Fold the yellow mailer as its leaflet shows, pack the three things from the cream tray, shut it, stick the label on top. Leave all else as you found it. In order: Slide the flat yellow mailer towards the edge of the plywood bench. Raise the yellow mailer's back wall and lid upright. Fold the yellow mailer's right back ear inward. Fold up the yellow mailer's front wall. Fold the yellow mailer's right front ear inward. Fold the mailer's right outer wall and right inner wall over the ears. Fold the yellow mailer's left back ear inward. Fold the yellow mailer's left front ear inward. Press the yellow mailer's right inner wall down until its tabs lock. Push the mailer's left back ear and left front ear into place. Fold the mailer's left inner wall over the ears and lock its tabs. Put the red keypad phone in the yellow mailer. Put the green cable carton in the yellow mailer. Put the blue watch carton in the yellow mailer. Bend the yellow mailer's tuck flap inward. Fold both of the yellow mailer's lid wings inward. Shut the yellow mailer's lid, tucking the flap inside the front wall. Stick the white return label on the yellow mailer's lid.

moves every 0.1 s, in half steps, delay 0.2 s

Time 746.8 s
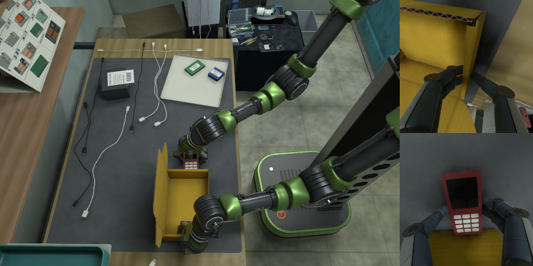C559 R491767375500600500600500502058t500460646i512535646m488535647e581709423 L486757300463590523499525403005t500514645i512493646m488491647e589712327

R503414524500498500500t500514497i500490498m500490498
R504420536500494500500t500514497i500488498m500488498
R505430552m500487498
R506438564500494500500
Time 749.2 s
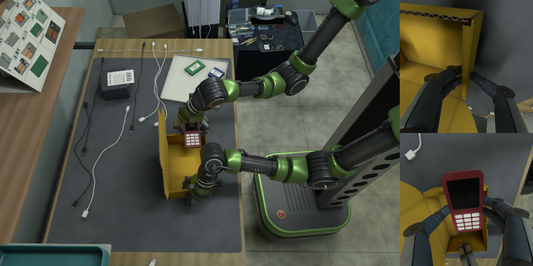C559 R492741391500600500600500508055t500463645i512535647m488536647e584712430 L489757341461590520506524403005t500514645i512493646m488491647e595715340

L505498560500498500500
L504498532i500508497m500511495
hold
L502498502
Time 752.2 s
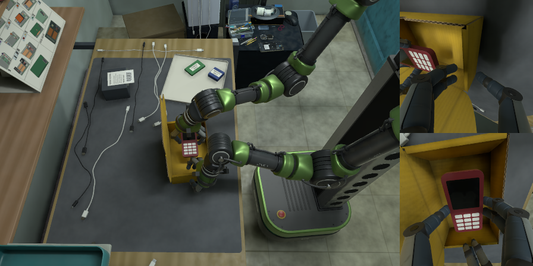C559 R489750385500600500600500509055t500463645i512535647m488536647e582711428 L493750352460584537501541409033t500526645i512475647m488476647e599716341

R505552454 L498460472541496488500
R504550466498498502500 L485460491541490480500
R503548482 L482462497541488476500
R504540494500496500500 L482460499539486476500
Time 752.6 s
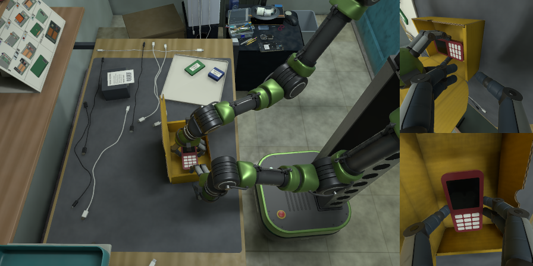C559 R489759376500600500599500511055t500463645i512535647m488536647e580709424 L495742345463572558500562422033t500526645i512475647m488476647e600717336

R504530500 L484462499537488476500
R504516500 L490472501527490482500
R504508502
L500494502
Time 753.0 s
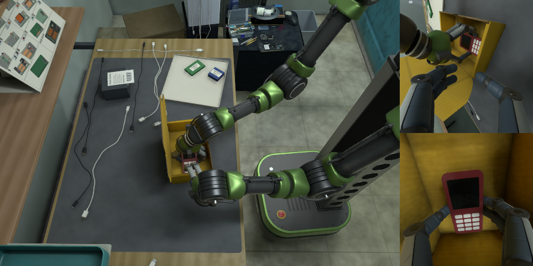C559 R489766374500600500599500512055t500463645i512535647m488535647e580709423 L492736345467563571515577438033t500526645i512475647m488476647e590713332

L502496502500500500500
hold
hold
R502500502500500502500
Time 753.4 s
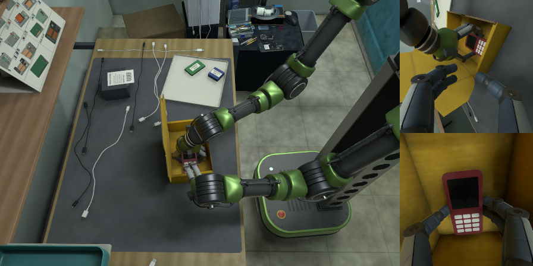C559 R490766374500600500599500513055t500463645i512535647m488535646e580709423 L492735345468561573518579442033t500526645i512475647m488476647e588712330

hold
L502500502
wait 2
Rt500507500i500494499m500494500 L494488500514496495500
R502492502t500499500i500499500m500499500 L488474501527490488500
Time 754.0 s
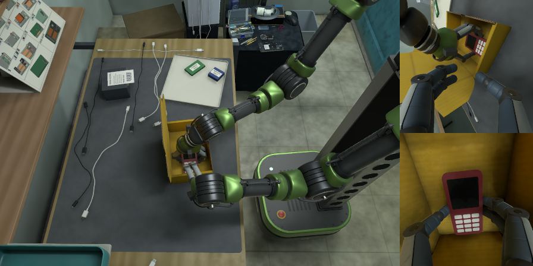C559 R490766374500600500599500513055t500463645i512535647m488535646e580709423 L492735345468561573518579442033t500526645i512475647m488476647e588712330

R500456500t500499500i500502500m500501500 L482466499539486486500
R500414500t500498500i500503500m500503500 L482464499541486488500
R500382504t500497500i500504500m500504500 L484470501537488490500
R505374514t500493500i500509500m500509500 L488476501532490492500
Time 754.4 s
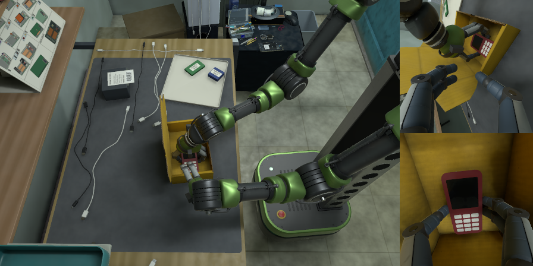C559 R490765374500600500599500512058t500461645i512535647m488536647e580709424 L490732345467553578524585453033t500526645i512475647m488476647e585710328

R507394546500504500500t500485500i500516500m500516500 L490480503526490494500
R509424580500508498500i500515500m500515500 L490482503524492495500
R510458610500518498500m500510500 L488484503524492493500
R511480624500524498500 L486484503524492493500
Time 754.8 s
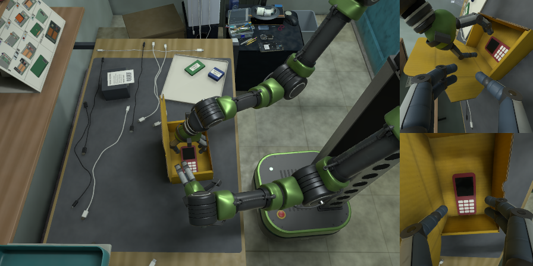C559 R490745376499600500599501512073t500454646i512544647m488544647e579709424 L487727345464538585532591473033t500526645i512475647m488476647e583709325

R512494630500528500500 L486484503523492491500
R512498632500530500500 L488484503521492491500
R514500631502530500500 L488484503521492491500
R514500631502530500500 L488484503521494491500
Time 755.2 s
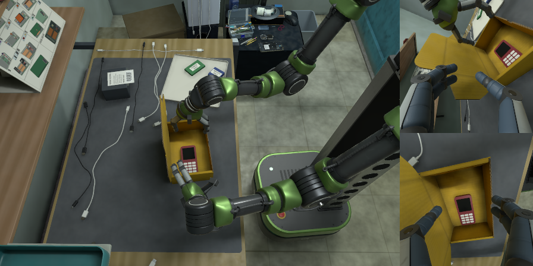C559 R491740396500600499600500500092t500445645i512554647m488554647e583712431 L484725345462528588537592487033t500526645i512475647m488476647e581707324

R514500631502530500500 L486484503521494491500
R512500632500532500500 L486484503521494489500
R510504630500532500500 L486486503521492489500
R508508630502532500500 L488486503521492487500
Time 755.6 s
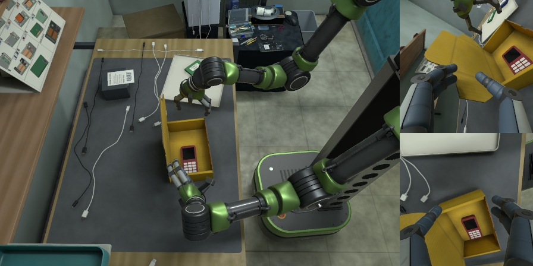C559 R493740418500600499598500482092t500445645i512554647m488554647e588715439 L482722346459519589542591501033t500526645i512475647m488476647e579706322

R506514630502530500500 L486486503521494487500
R504516630502530500500 L486486503521494487500
R501518628500530500500 L486486503521494487500
R502520630500530500500 L488486503521494487500
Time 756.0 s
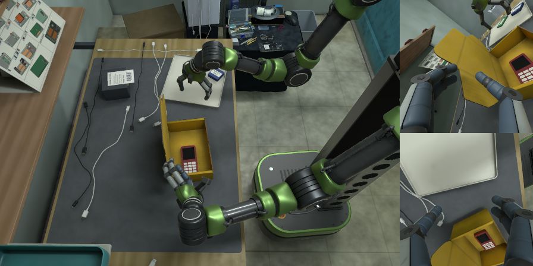C559 R494741441500600499593500464092t500445645i512554647m488554647e591717445 L479719346457510589549586514033t500526645i512475647m488476647e577704321

R504522630502530500500 L486484503519494487500
R504522630502530500500 L486484503519494487500
R503520628502530500500 L486484503519494487500
R501520628500532500500 L488486503519494485500
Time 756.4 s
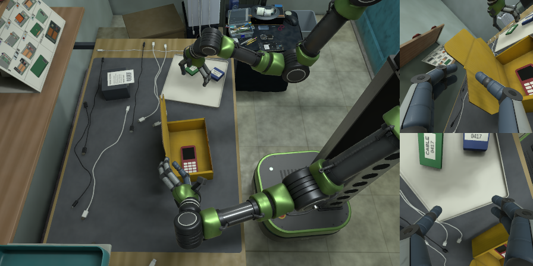C559 R494745463500600499585500448092t500445645i512554647m488554647e591717450 L476717346454503589555579526033t500526645i512475647m488476647e574702320

R501520628502532500500 L488486503519496485500
R501518622502530500500 L488486503519496485500
R503512586502520500500 L492490502
hold
